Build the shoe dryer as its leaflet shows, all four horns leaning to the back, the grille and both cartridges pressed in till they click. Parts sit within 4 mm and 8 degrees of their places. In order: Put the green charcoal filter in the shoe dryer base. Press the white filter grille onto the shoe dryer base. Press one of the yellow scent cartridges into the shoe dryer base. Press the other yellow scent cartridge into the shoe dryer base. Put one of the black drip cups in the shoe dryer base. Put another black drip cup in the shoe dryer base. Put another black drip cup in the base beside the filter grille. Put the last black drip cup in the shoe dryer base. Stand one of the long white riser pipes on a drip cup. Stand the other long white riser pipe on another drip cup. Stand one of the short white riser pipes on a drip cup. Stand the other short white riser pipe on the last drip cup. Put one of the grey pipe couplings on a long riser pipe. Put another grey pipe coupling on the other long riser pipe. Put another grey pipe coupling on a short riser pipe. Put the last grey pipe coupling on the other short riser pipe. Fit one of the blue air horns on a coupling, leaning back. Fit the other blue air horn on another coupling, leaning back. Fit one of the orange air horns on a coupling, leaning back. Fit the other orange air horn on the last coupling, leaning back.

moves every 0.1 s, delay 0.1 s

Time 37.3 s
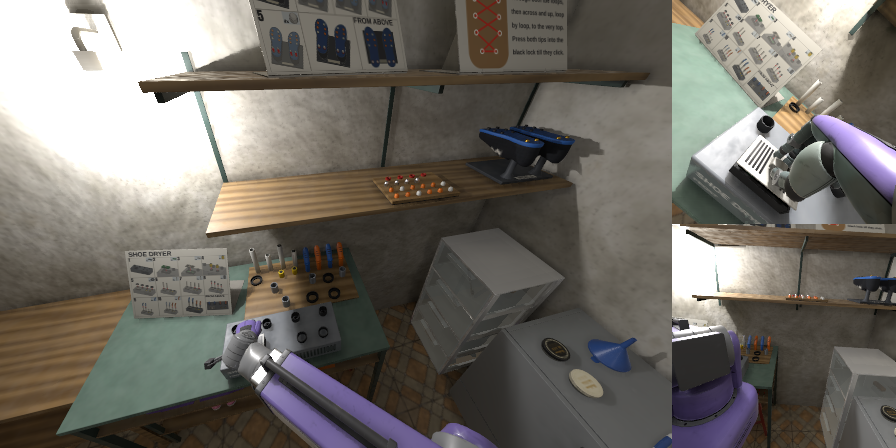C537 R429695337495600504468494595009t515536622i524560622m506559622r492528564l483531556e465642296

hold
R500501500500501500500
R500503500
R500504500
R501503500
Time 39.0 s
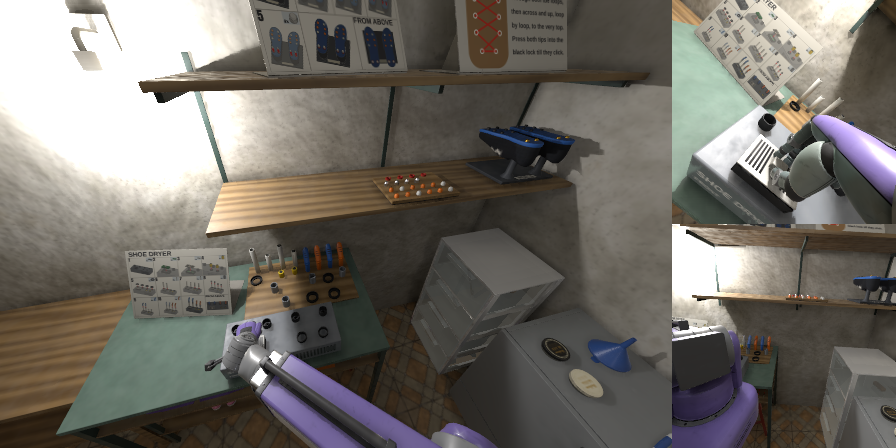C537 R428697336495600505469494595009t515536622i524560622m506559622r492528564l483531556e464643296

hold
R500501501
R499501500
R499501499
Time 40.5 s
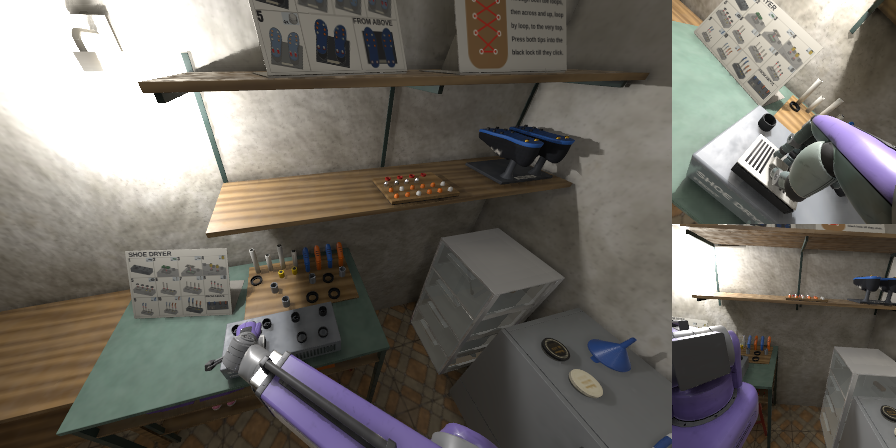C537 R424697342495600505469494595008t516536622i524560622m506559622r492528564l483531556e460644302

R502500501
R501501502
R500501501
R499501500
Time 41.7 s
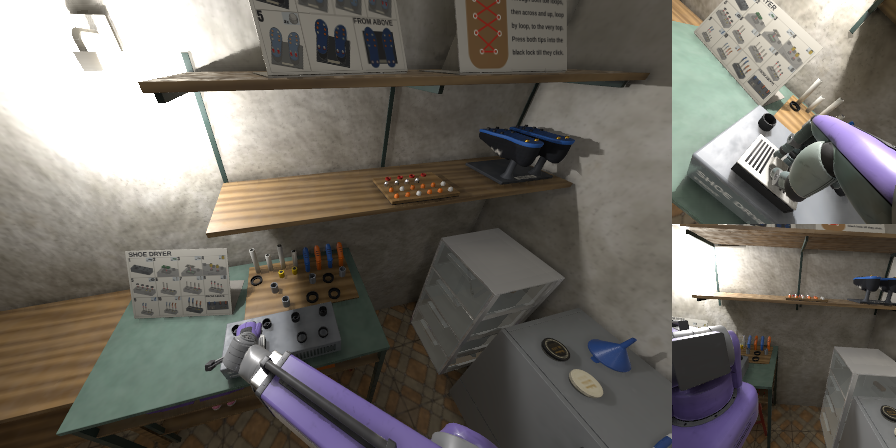C537 R424697342495600505469494595008t515536622i524560622m506559622r492528564l483531556e460644302

hold
R501503500
R501501500
R501498501
R501495500
R501493500
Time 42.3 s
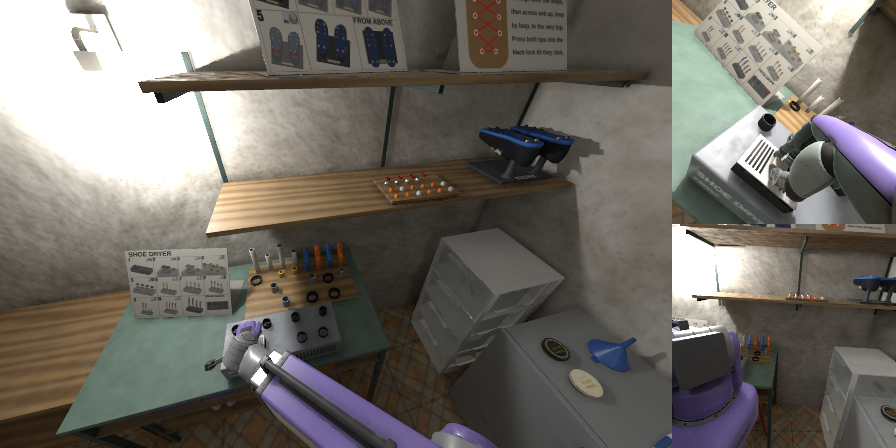C537 R424697342495600505469494595009t515536622i524560622m506559622r492528564l483531556e460643302

R501493500
R501495500
hold
R501499500
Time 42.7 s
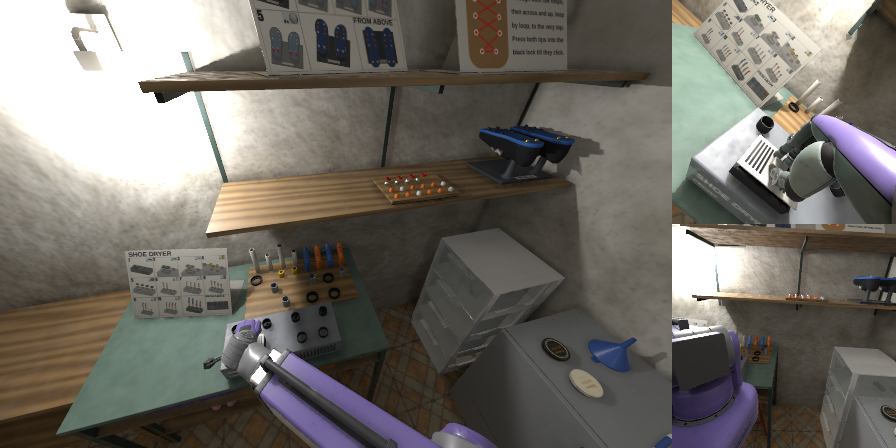C537 R428695336495600504469494595009t515536622i524561622m506559622r492528564l483531556e464641296

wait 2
R501500501498500500500
R501501501496500500500
R501502501
R501503500
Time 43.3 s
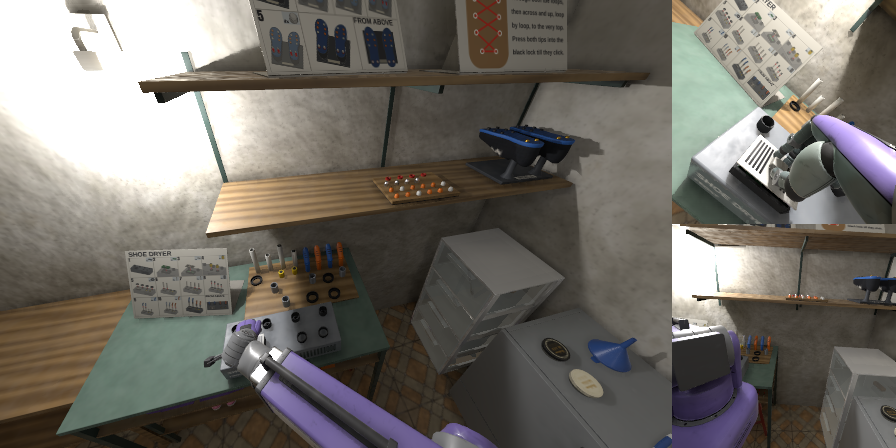C537 R428695337496600502469497595009t515536622i524561622m506559622r492528564l483531556e464641298

R501504500
R501503500
R501503500
R501503500
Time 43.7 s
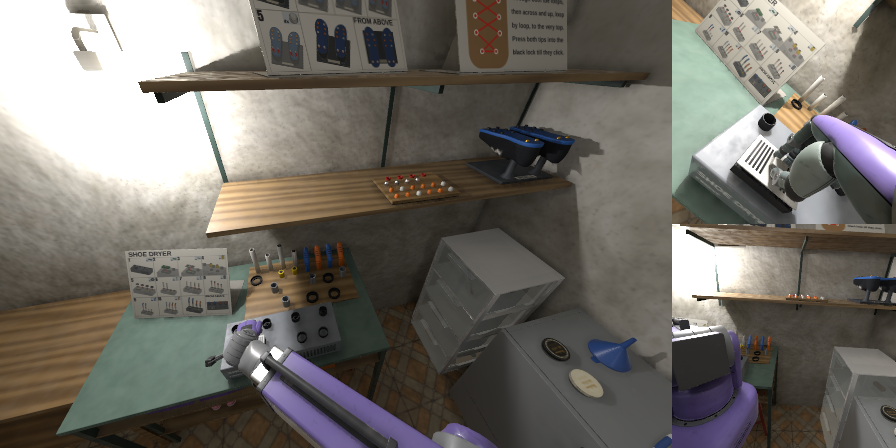C537 R429697337496600501469498595009t515536622i524560622m506559622r492528564l483531556e464642298

R501505500499500500500
R500506500t501521491i498491497
R500506500
R501506500
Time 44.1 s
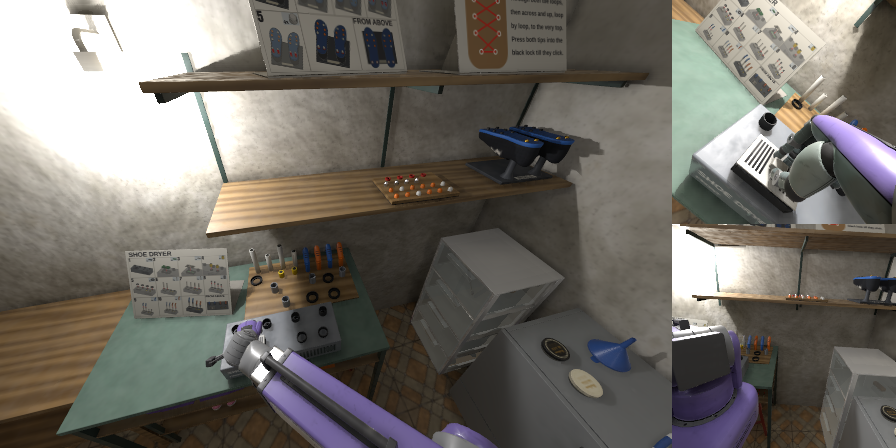C537 R424697343495600501469498595009t515535622i524560622m506558622r492528564l483531556e460643304

R501506500
hold
Rt503523490
R500503499
R500501498
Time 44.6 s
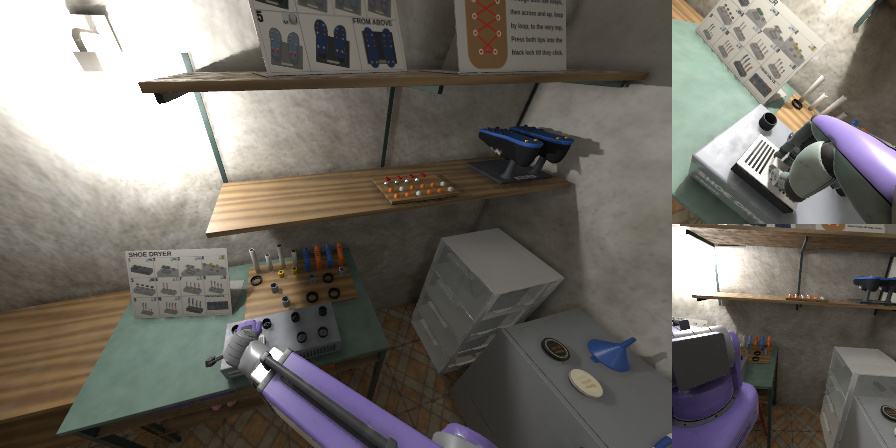C537 R424697343496600501469498595009t515535622i523559622m506558621r492528564l483531556e459643304

R501501498
R502501499
R502501501
R502500502499500500500i498490497
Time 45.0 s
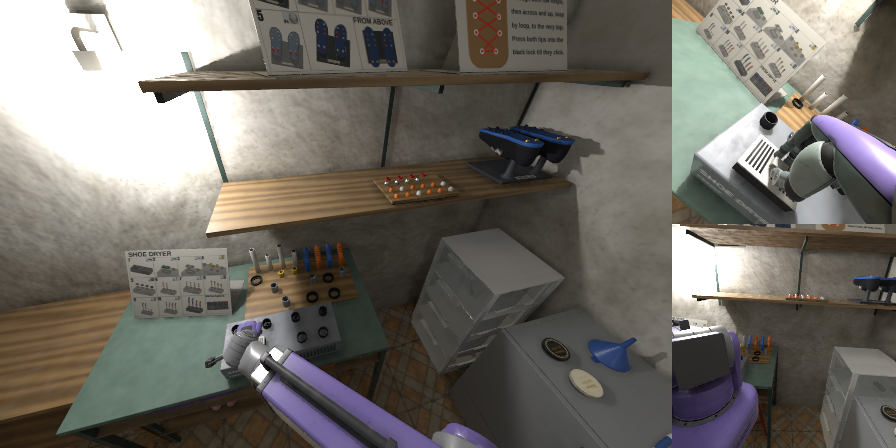C537 R428698336496600500469498595009t516536622i524561622m506559622r492528564l483531556e464643298

R501499502
R500500501
R499500501
R499500500
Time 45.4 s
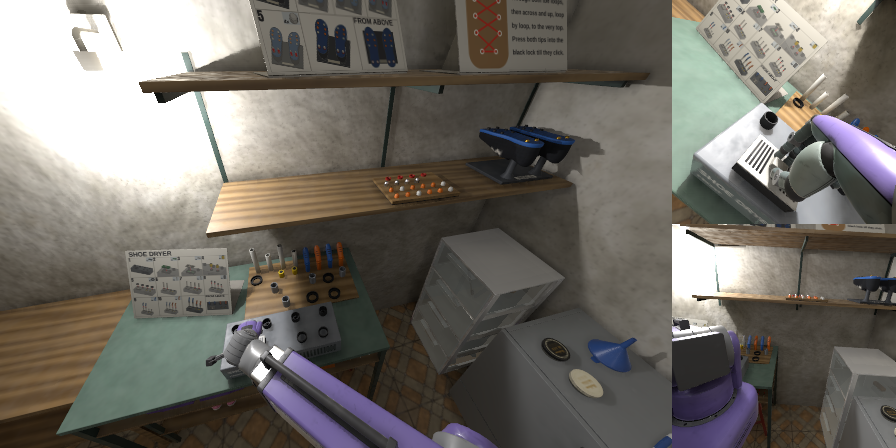C537 R425698342496600499469499595009t515536622i523560622m506559622r492528564l483531556e460643304

R500500499
hold
R501502500
R501503500
R501503501t502521491m500488495
hold
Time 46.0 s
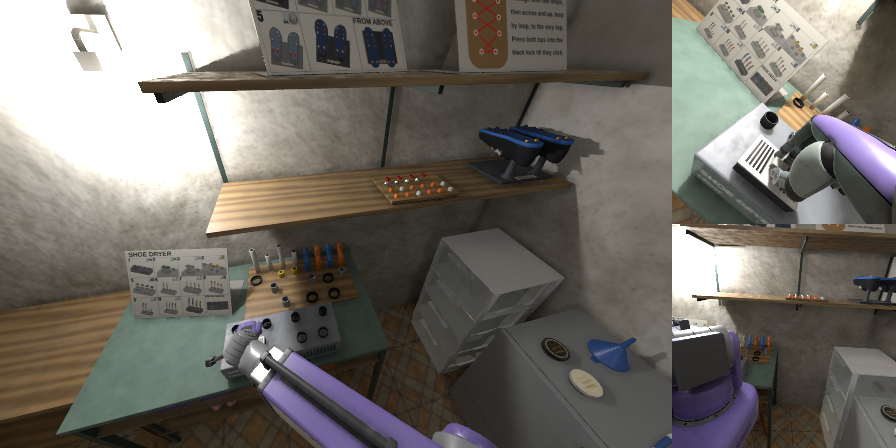C537 R424698342496600499469499595008t515536622i523560622m506559622r492528564l483531556e460643304

hold
R501501501
R501499502
R500498502
R500499501
R500499499
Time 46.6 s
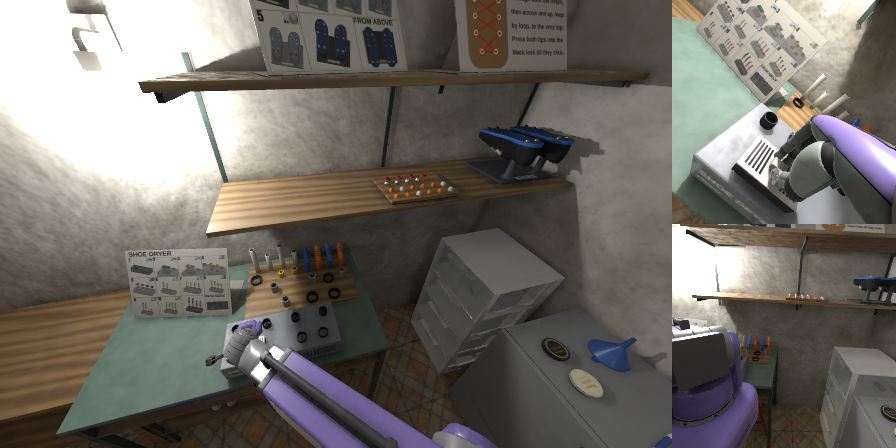C537 R424698342496600499469499595009t515535622i523560622m507558622r492528564l483531556e460643304

hold
R501499499
R502500499
R503500500i499491498m499488494
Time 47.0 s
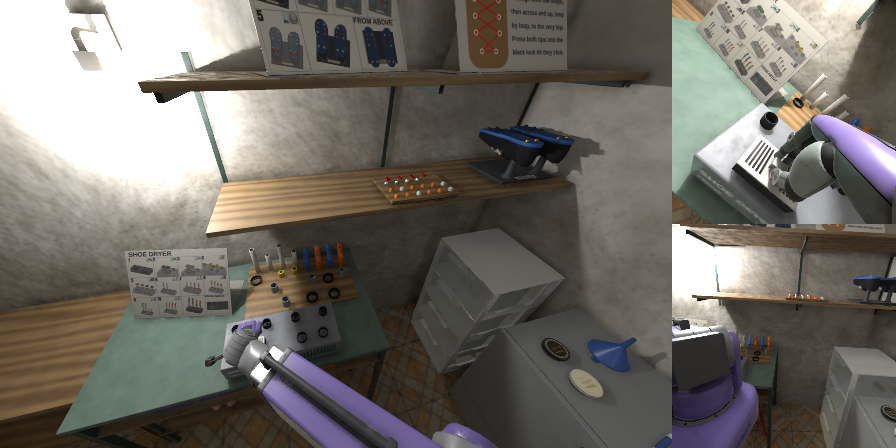C537 R428698337496600499469499595009t515535622i523560622m507558623r492528564l483531556e464643298

R502500501
R501500502
hold
R500502501
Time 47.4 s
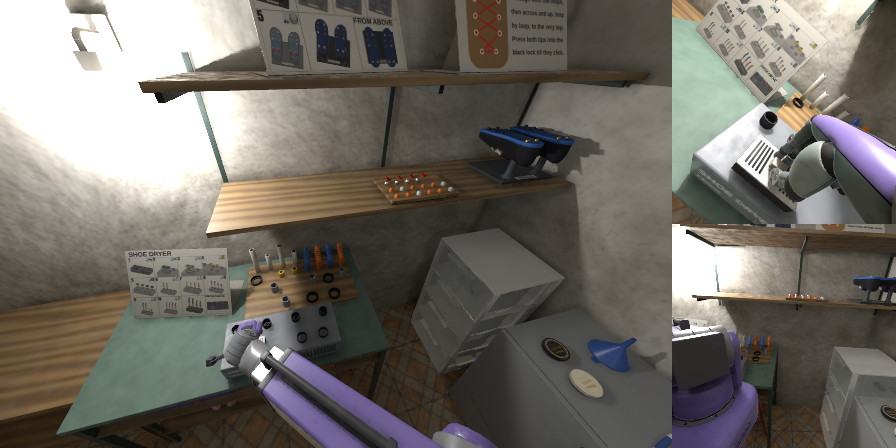C537 R425698342496600499469499595009t516535622i523560622m507558622r492528564l483531556e460643304

R500504500
hold
hold
R501501500
R501499500
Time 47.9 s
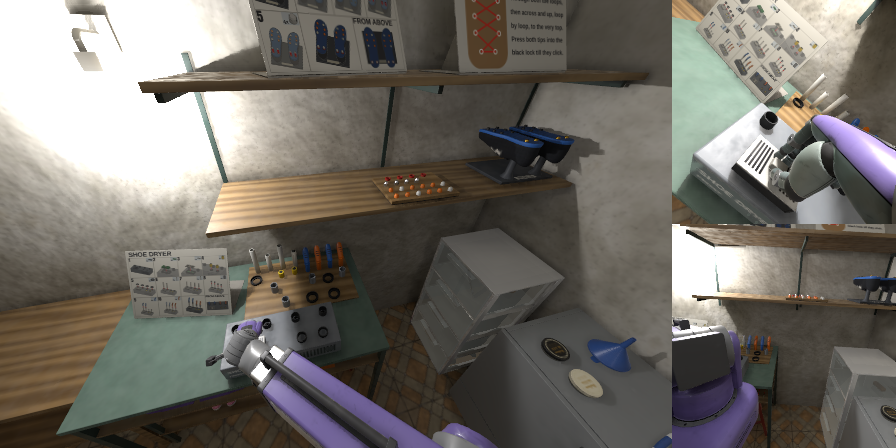C537 R424698342496600499469499595008t516535622i523559622m507558622r492528564l483531556e459643304

R501496500m498487494
R501493500
R501492500
R501492500
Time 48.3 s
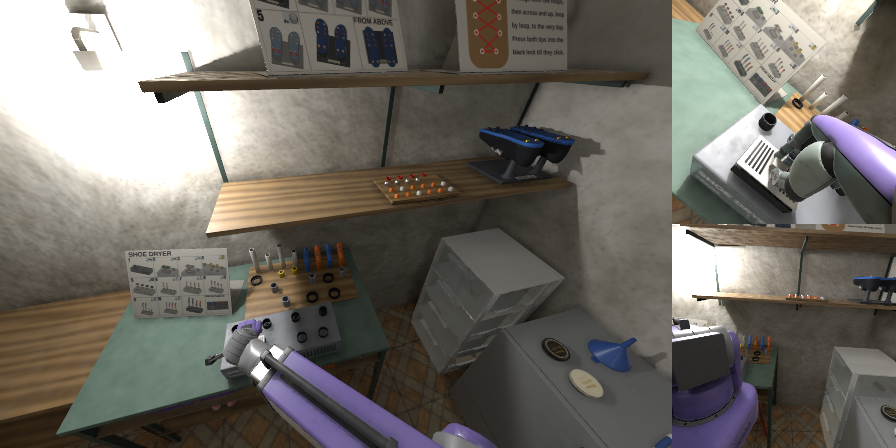C537 R428696337496600499469499595008t515535622i523560622m505558622r492528564l483531556e464642299

hold
hold
hold
R500501499501499500500
R500503499
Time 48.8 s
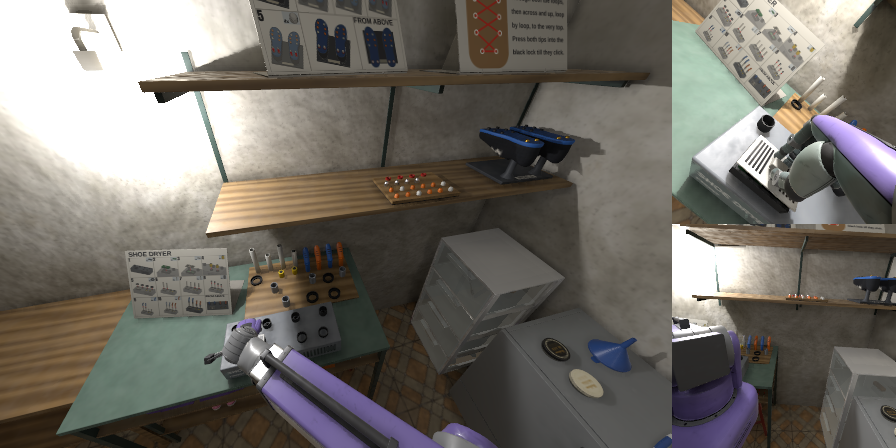C537 R428695337496600500469499595008t515535622i523560622m505558622r492528564l483531556e464640299

R500504500501499500500
R501504500
R501503500
R501503500
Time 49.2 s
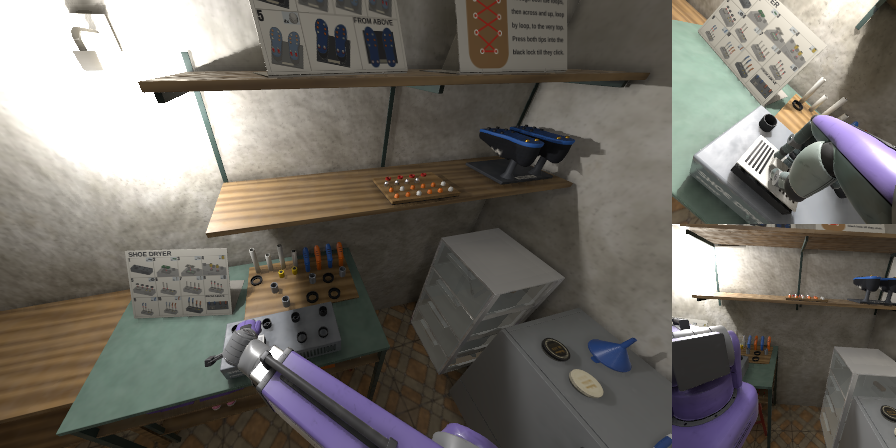C537 R428697337496600501467498594008t515535622i523560622m505558622r492528564l483531556e464642298

R501505500
R501507500499500500500
hold
Rt502523490m500491496
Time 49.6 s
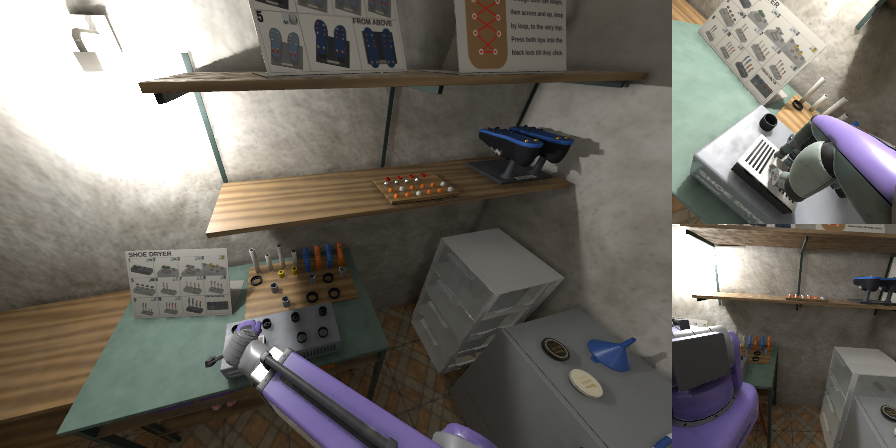C537 R424697342496600501467498594008t515535622i523559622m505558622r492528564l483531556e460642304

hold
hold
R501504501
R502502502499500500500
R501502502
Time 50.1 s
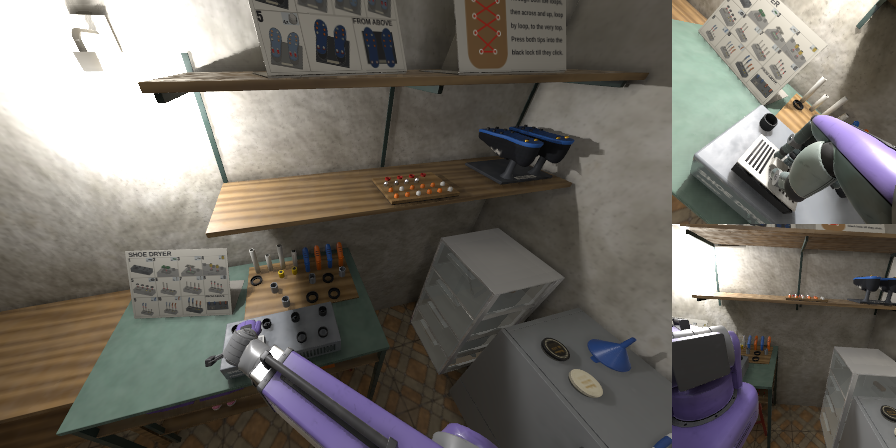C537 R424697343496600500467498594008t515535622i523559622m505558622r492528564l483531556e459642304

hold
R500502500
R500502499
R500501498
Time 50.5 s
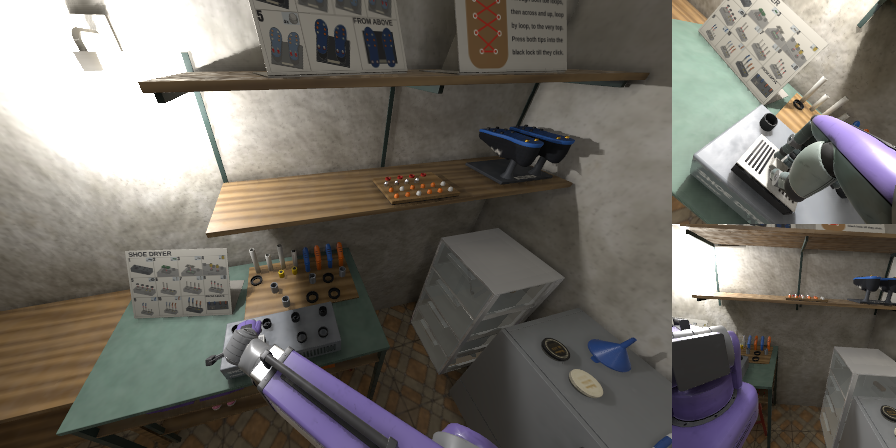C537 R424697343496600500467499594009t515535622i523559622m505558622r492528564l483531556e460642304

R501501498
R502502499
hold
R502502501
hold
R501504501
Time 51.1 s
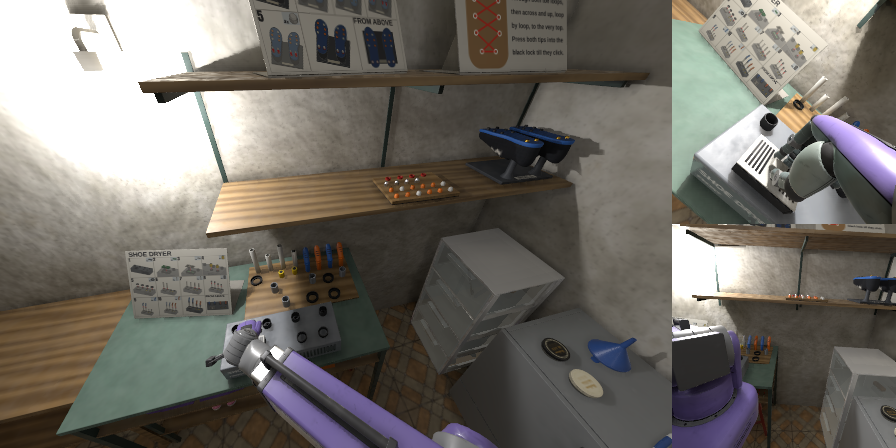C537 R424697342496600500467498594008t515535622i523559622m505558622r492528564l483531556e460642304

R501505500
R501506500
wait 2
R502503500
R502501499
R502500500
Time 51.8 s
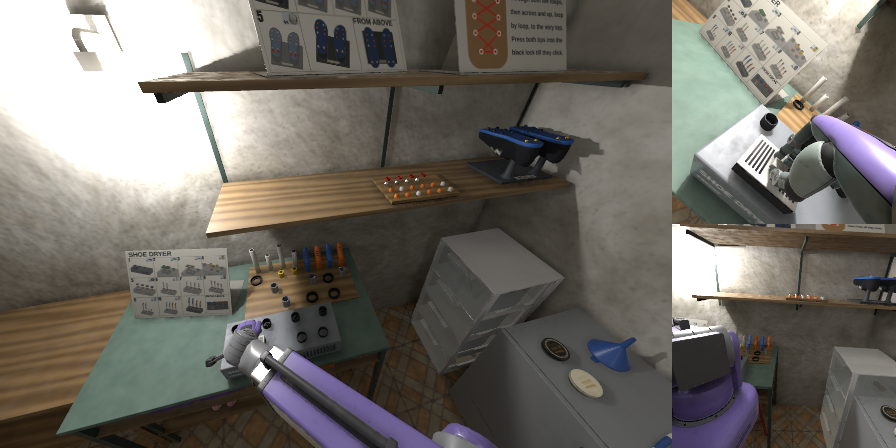C537 R424697342496600500467498594008t515535622i523559622m505558622r492528564l483531556e460643304

R502501501
R501501502
hold
R500501501
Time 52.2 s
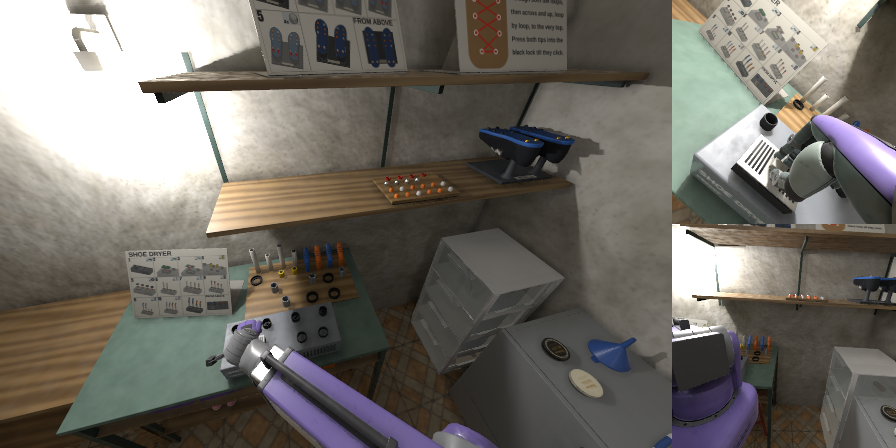C537 R424697342496600500467499594008t515535622i523559622m505558622r492528564l483531556e460642304

R499501500
R500502499
R501502498
R502502498
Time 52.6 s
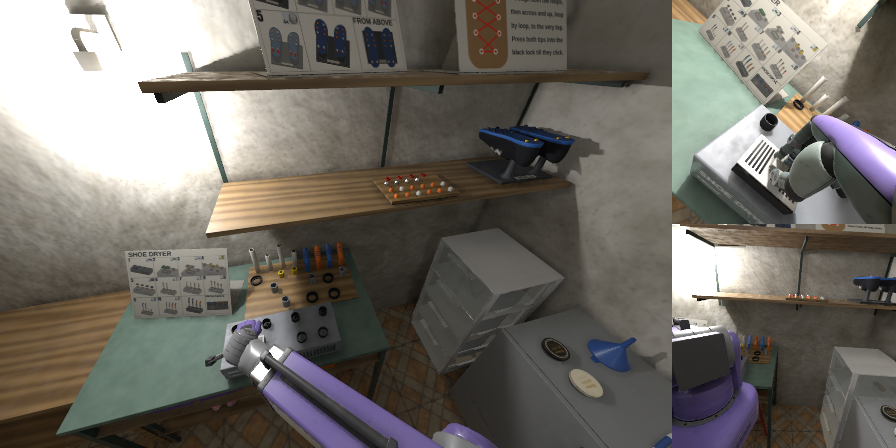C537 R424697342496600500467499594008t515535622i523559622m505558622r492528564l483531556e460642304

R502502499
R502504500
R501504501i499491497m500489495
hold
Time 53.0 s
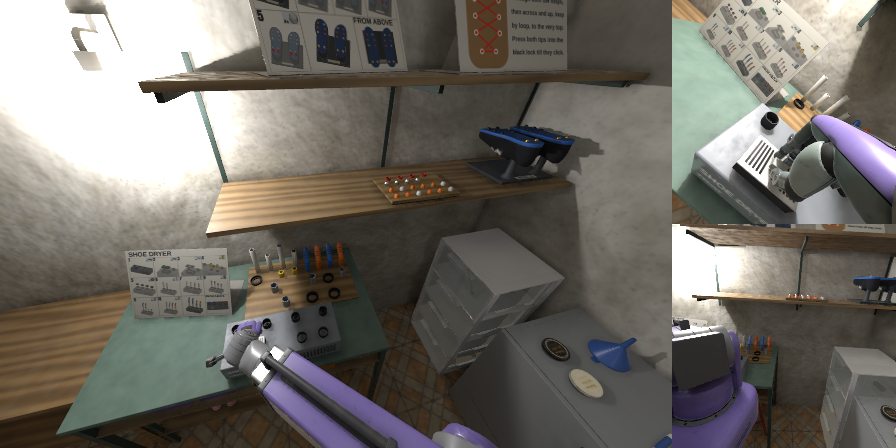C537 R428698337496600500467499594009t515535622i523560622m505558623r492528564l483531556e464643298

R500503501
hold
hold
R500505501
R501507501
